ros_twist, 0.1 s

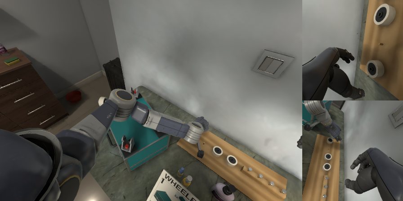R 431 -369 340, 0 0 -100, 71 70 0, 17, tips 15 25 125, 15 69 126, 6 43 75, -10 40 66, -22 39 60. L 565 -58 90, 45 34 -82, -60 80 0, 81, tips 14 1 124, 24 -94 126, 6 -95 125, -10 -40 66, -21 -39 60. Base. Camera 108 27 746, 63 24 -74, 36 -93 0

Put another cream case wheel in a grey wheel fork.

right_twist: {linear: {x: 0.000, y: 0.000, z: 0.000}, angular: {x: 0.00, y: 0.00, z: 0.00}}
right_gripper: {position: 0.017}
right_thumb: {thumb_x: 0.000, thumb_y: 0.000, thumb_z: 0.000}
right_index: {index_x: 0.000, index_y: 0.000, index_z: 0.000}
right_middle: {middle_x: 0.000, middle_y: 0.000, middle_z: 0.000}
right_ring: {ring_x: 0.000, ring_y: 0.000, ring_z: 0.000}
right_little: {little_x: 0.000, little_y: 0.000, little_z: 0.000}
left_twist: {linear: {x: -0.014, y: -0.012, z: -0.045}, angular: {x: 0.00, y: 0.00, z: 0.00}}
left_gripper: {position: 0.081}
left_thumb: {thumb_x: 0.000, thumb_y: 0.000, thumb_z: 0.000}
left_index: {index_x: 0.000, index_y: 0.000, index_z: 0.000}
left_middle: {middle_x: 0.000, middle_y: 0.000, middle_z: 0.000}
left_ring: {ring_x: 0.000, ring_y: 0.000, ring_z: 0.000}
left_little: {little_x: 0.000, little_y: 0.000, little_z: 0.000}
cmd_vel: {linear: {x: 0.000, y: 0.000}, angular: {z: 0.00}}
